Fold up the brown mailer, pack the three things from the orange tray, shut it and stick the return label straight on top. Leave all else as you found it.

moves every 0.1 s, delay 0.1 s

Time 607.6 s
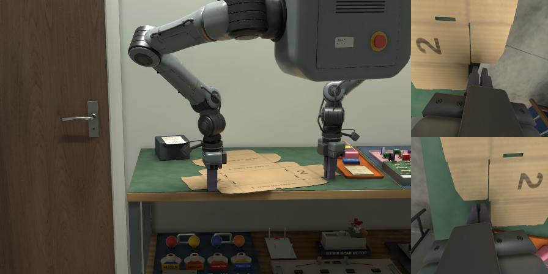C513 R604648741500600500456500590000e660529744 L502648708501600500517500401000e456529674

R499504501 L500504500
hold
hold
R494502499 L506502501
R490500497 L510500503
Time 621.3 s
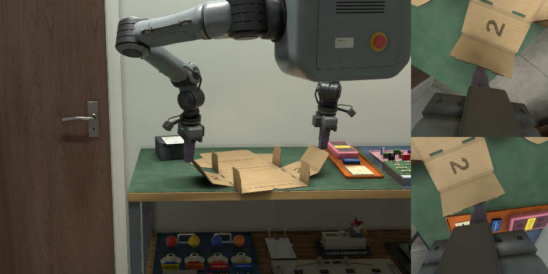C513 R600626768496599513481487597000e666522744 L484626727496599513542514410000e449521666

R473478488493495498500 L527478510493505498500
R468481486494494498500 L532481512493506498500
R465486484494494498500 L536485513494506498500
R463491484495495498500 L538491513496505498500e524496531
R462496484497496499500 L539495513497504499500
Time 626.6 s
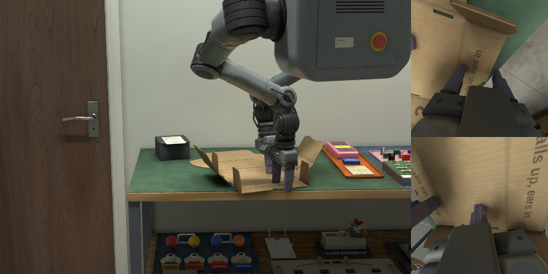C513 R554648755508597476470525592000e595539730 L560648719497600506542506409065e499542700

L496501509e501497502
L498500505501500500500e499496502
L499499504504502495500e487496498
L499498505506505490500
L499498505506508488500
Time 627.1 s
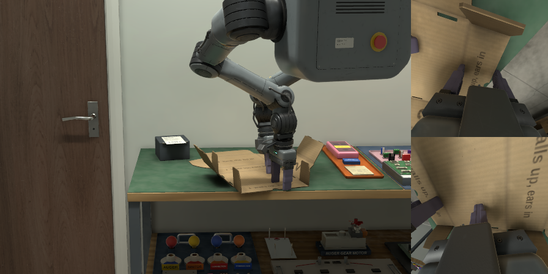C513 R554648755508597476470525592000e596539730 L560648721504600507539505408066e494540698

L499497505506509488500
L500495505505510491500
L500493504504510493500
L500491505503509495500
L499489506502506497500
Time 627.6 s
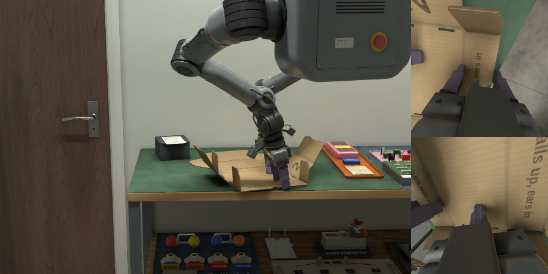C513 R554648755508597476470525592000e596539730 L561646722524596511523506403066e483538694

L497487508
L496485510502499499500
L495484512502496498500
L494485515502495498500
L493485517502495499500
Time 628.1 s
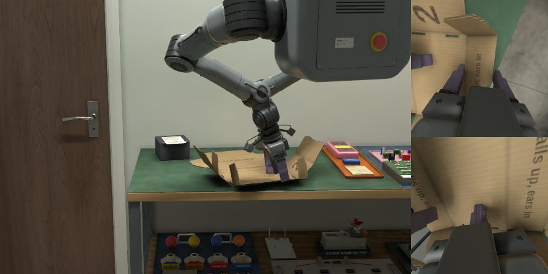C513 R554648755508597477470525592000e596539730 L560639724528595511522505403067e479534693

L493487518501495500483e497489502
L493490517499495500500
L494494515498495499460
L500501509499497499460
L504507506500499500500
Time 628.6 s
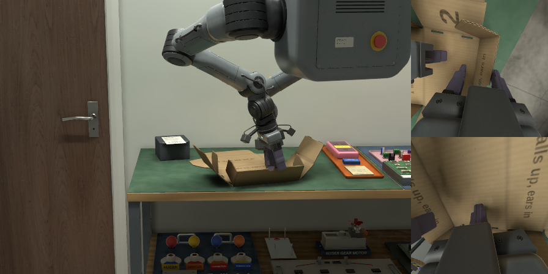C513 R554648755508597476470525592000e595539730 L557633730530595510531500405044e479531694

L505506503500500500463
hold
hold
hold
hold
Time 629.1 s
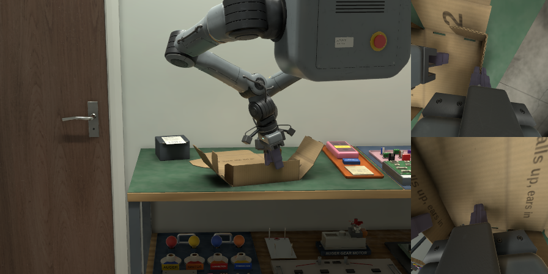C513 R554648755508597476470525592000e595539730 L559635732529595510531500405003e480532695

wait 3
L500502499
L500505499
L500506499
hold
hold
R501495497
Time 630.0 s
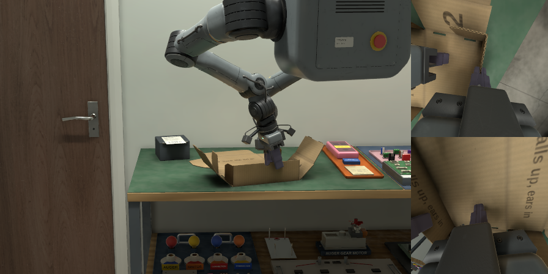C513 R554648755508597476470525592000e595539730 L559635732529595510531500405003e480532695

R501486502500500500500
R499483519504501501500
R497484536509501503518
R497488543512500504500
R497492546514500504500
